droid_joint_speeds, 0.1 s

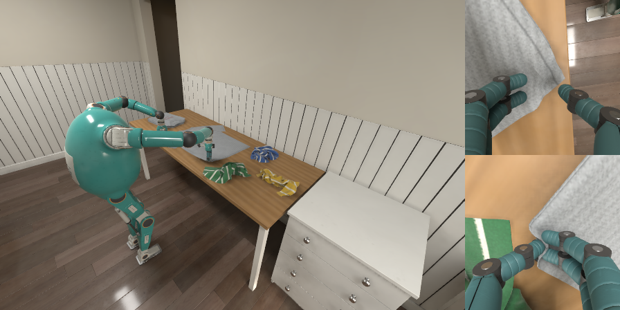R joints 79 49 -78 67 89 -76 -11, 563 -258 843, 0 0 -100, 71 70 0, 0, tips 0 -6 142, 12 7 144, -12 6 144. L joints 76 63 -82 99 -95 71 -139, 461 245 842, 1 -1 -100, -98 21 -1, 36, tips 0 27 146, 12 -26 147, -12 -26 147. Torso joints 485. Base. Camera -240 -1249 1666, 63 58 -52, 70 -71 5

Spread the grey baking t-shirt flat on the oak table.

[0.00, 0.00, 0.00, 0.00, 0.00, 0.00, 0.00, 1.00, 0.000, 0.000, 0.000, 0.000, 0.000, 0.000, 0.000, 0.000, 0.000, -0.02, -0.02, -0.01, -0.02, -0.02, -0.02, -0.01, 0.71, 0.000, 0.000, 0.000, 0.000, 0.000, 0.000, 0.000, 0.000, 0.000, 0.000, 0.000, 0.000, 0.00]
